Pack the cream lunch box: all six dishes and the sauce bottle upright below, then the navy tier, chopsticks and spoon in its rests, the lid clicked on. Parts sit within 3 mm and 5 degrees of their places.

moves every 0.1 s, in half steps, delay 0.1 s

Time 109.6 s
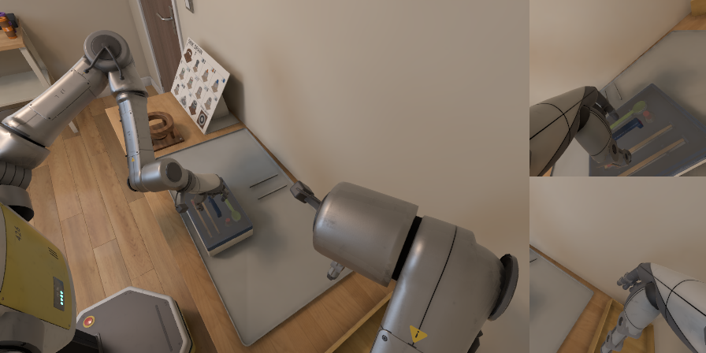C550 R546604295500600500585500553104t509490633i525612635m507613635r489613631e505603214 L470672367499600506416503447040t512491634i516416636m507453579r489456571e403581416

L497410500t501494500
L497436500i500501500
L499462501e487472487
L499484501e496486493
hold
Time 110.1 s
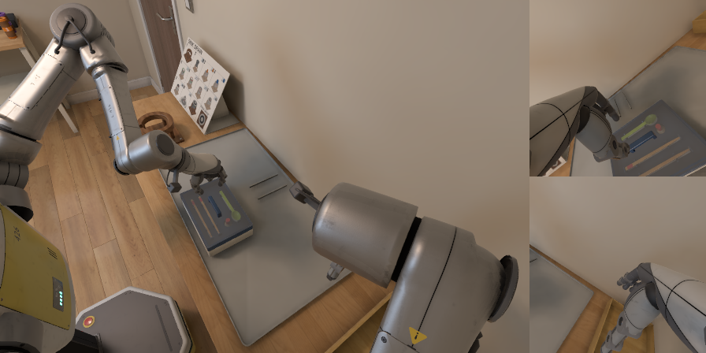C550 R546604295500600500585500553104t509490633i525612635m507613635r489613631e505603214 L469653367499600506415503447028t514480634i516418636m507453580r489456571e395568414

hold
hold
hold
L497498500
hold
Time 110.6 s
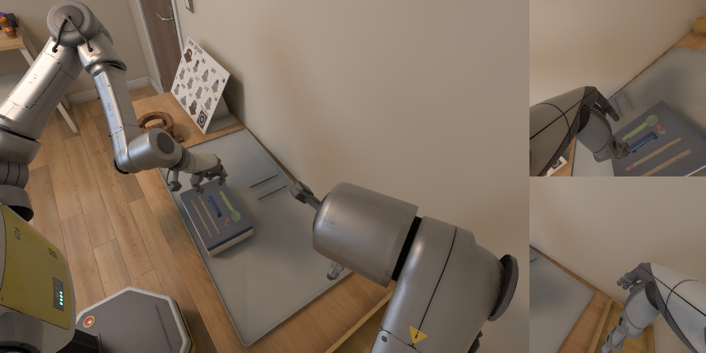C550 R546604295500600500585500553104t509490633i525612635m507613635r489613631e505603214 L469652367499600506415503447028t514480634i516418636m507453580r489456571e395567413

hold
hold
hold
hold
hold
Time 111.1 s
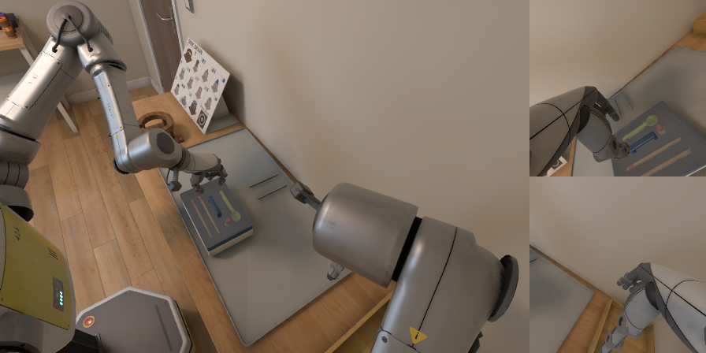C550 R546604295500600500585500553104t509490633i525612635m507613635r489613631e505603214 L470652367499600507415503447028t514480634i516418636m507453580r489456571e395567413

done
